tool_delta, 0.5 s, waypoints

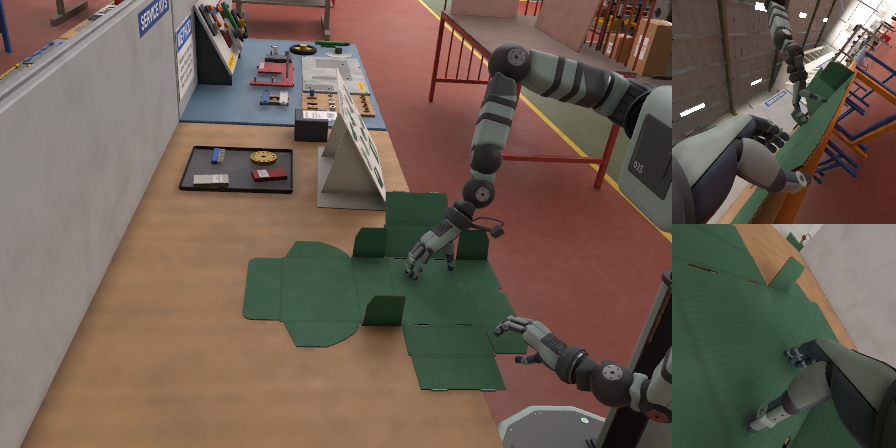R 266 733 1104, -1 100 -2, -90 -2 -44, 81, tips 12 -11 103, 18 89 104, 3 89 105, -11 90 102. L 385 732 869, -45 71 54, 45 70 -55, 48, tips 13 -9 104, 18 -70 105, 4 -70 105, -10 -70 102. Base. Camera 747, 3 49 87, 100 -7 0

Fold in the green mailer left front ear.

R500497510505501499500t501500500i500500500m502500502r500500500 L521440489499500499501t500499500i500500500m500500500r500500500 B500500500
